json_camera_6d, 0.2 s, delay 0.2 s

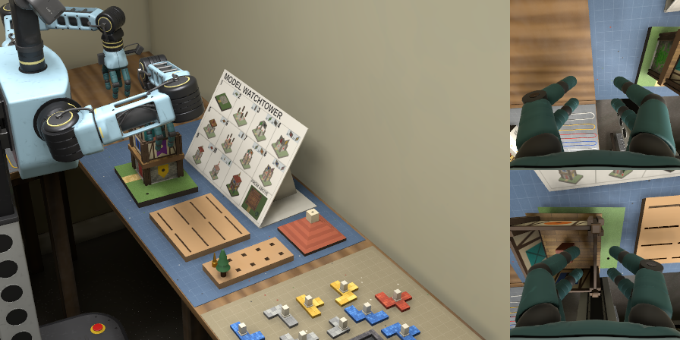R -266 -83 2257, 1 85 53, 46 46 -76, 39, tips 19 -28 131, 19 27 131, -19 27 132, -19 -27 131. L -417 -246 2440, 0 84 54, 45 48 -75, 50, tips 19 33 131, 19 -33 131, -19 -33 131, -19 33 131. Base. Camera 1305, 0 -84 -54
{"right": {"position": [-0.266, -0.083, 2.257], "rotation": [0.887, -0.253, 0.387, 0.462, 0.462, -0.757], "gripper": 0.039, "thumb": [0.019, -0.028, 0.131], "index": [0.019, 0.027, 0.131], "middle": [-0.019, 0.027, 0.132], "ring": [-0.019, -0.027, 0.131]}, "left": {"position": [-0.417, -0.246, 2.440], "rotation": [0.893, -0.241, 0.380, 0.450, 0.483, -0.751], "gripper": 0.050, "thumb": [0.019, 0.033, 0.131], "index": [0.019, -0.033, 0.131], "middle": [-0.019, -0.033, 0.131], "ring": [-0.019, 0.033, 0.131]}, "base": [0.000, 0.000, 0.000]}

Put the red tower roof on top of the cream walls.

{"right": {"position": [-0.258, -0.100, 2.199], "rotation": [0.886, -0.247, 0.391, 0.463, 0.465, -0.755], "gripper": 0.050, "thumb": [0.019, -0.033, 0.131], "index": [0.019, 0.032, 0.131], "middle": [-0.019, 0.033, 0.131], "ring": [-0.019, -0.033, 0.131]}, "left": {"position": [-0.417, -0.247, 2.440], "rotation": [0.893, -0.242, 0.380, 0.450, 0.484, -0.751], "gripper": 0.050, "thumb": [0.019, 0.033, 0.132], "index": [0.019, -0.033, 0.131], "middle": [-0.019, -0.032, 0.131], "ring": [-0.019, 0.032, 0.131]}, "base": [0.000, 0.000, 0.000]}
